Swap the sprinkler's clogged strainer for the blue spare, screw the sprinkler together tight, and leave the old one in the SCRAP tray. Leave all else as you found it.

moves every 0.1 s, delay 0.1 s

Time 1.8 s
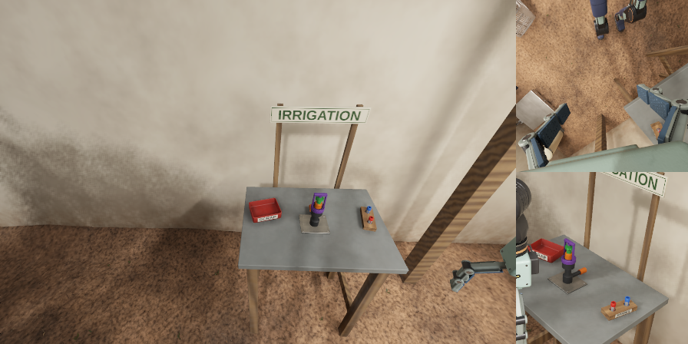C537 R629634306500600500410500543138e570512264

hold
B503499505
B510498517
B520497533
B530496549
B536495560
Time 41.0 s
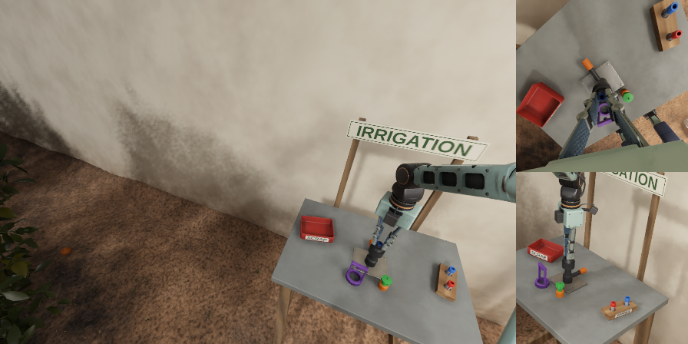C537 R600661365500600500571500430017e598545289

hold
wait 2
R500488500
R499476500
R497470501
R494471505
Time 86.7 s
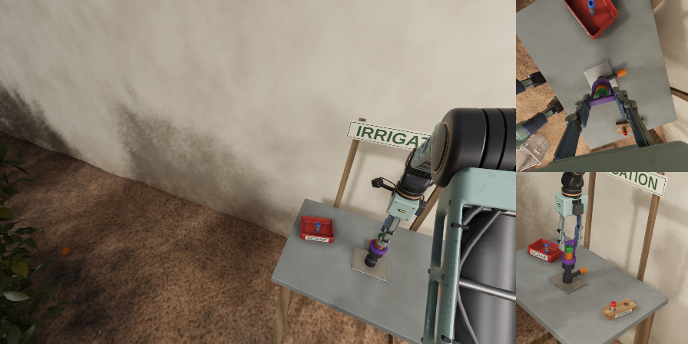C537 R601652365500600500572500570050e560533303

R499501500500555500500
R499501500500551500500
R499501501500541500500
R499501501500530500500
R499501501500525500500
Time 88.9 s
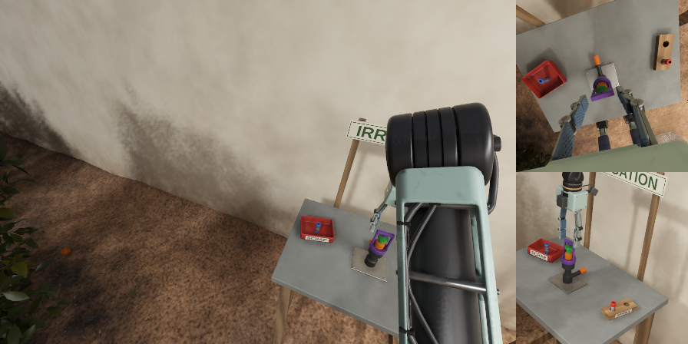C537 R601642364500600500591500459066e548531303

R487469475500471501500
R485478473500467500534
R488486478499473500500
R492493487499483500500
hold
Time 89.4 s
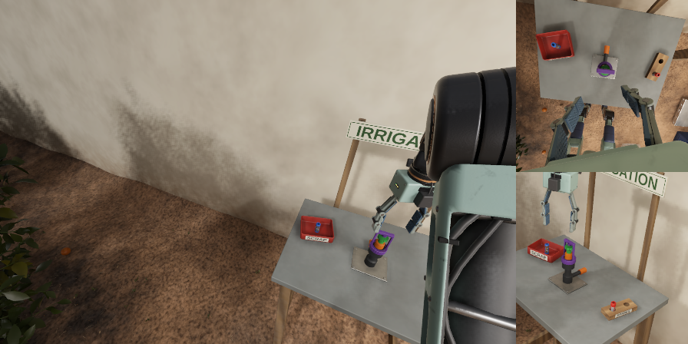C537 R595628353500600500600500504099e547519289

R499500499
hold
hold
hold
hold
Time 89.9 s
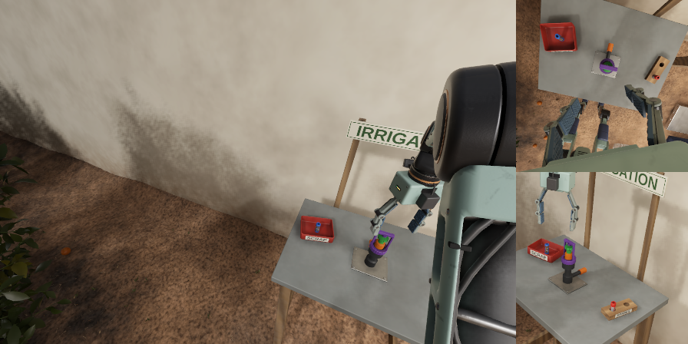C537 R594628352500600500600500507100e546519289

hold
hold
hold
hold
hold
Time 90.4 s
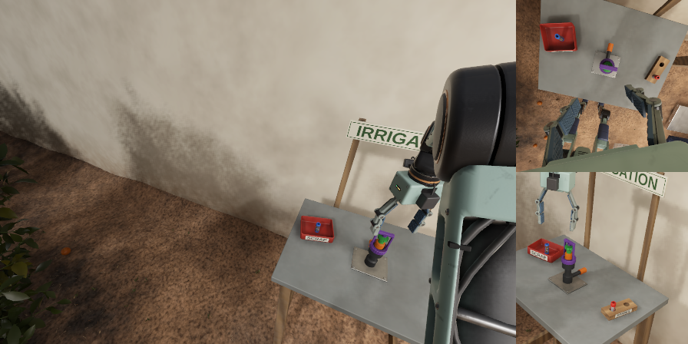C537 R594628352500600500600500507100e546519289

done
